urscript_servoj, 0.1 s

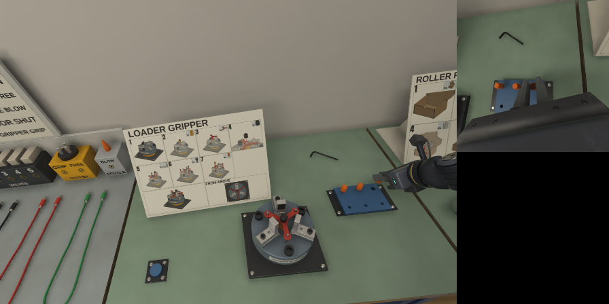R joints 17 36 98 54 25 100, 582 -80 81, 57 18 -80, 30 -95 0, 15. Torso joints 524. Base. Camera 173 343 683, 69 4 -72, -4 -99 -10
servoj([0.2950, 0.6220, 1.7037, 0.9403, 0.4305, 1.7457])
rq_move(221)
set_torso([0.524])
set_base([0.000, 0.000, 0.0000])

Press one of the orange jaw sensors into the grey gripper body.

servoj([0.2954, 0.6031, 1.6959, 0.8952, 0.4480, 1.7951])
rq_move(236)
